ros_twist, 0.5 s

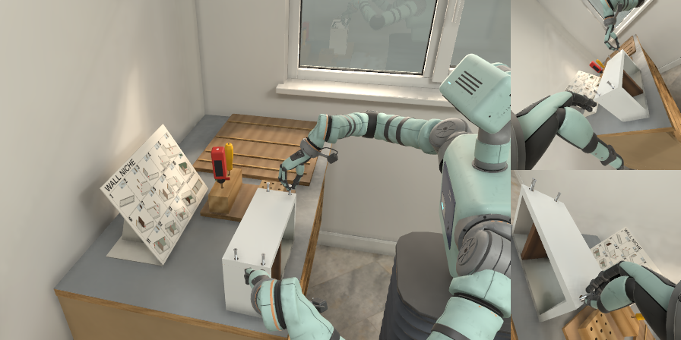R 498 -140 216, 2 1 -100, 93 36 3, 1, tips 13 32 104, 20 47 105, 5 45 105. L 480 315 234, 15 -21 -97, -55 79 -26, 81, tips 12 10 103, 20 -89 104, 5 -90 106. Base. Camera 330 887 912, 22 -82 -52, -97 -25 -2

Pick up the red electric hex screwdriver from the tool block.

right_twist: {linear: {x: 0.000, y: 0.000, z: 0.000}, angular: {x: 0.00, y: 0.00, z: 0.00}}
right_gripper: {position: 0.021}
right_thumb: {thumb_x: 0.000, thumb_y: -0.016, thumb_z: 0.000}
right_index: {index_x: 0.000, index_y: 0.018, index_z: 0.000}
right_middle: {middle_x: 0.000, middle_y: 0.021, middle_z: 0.000}
left_twist: {linear: {x: 0.000, y: 0.000, z: 0.000}, angular: {x: 0.00, y: 0.00, z: 0.00}}
left_gripper: {position: 0.081}
left_thumb: {thumb_x: 0.000, thumb_y: 0.000, thumb_z: 0.000}
left_index: {index_x: 0.000, index_y: 0.000, index_z: 0.000}
left_middle: {middle_x: 0.000, middle_y: 0.000, middle_z: 0.000}
cmd_vel: {linear: {x: 0.000, y: 0.000}, angular: {z: 0.000}}
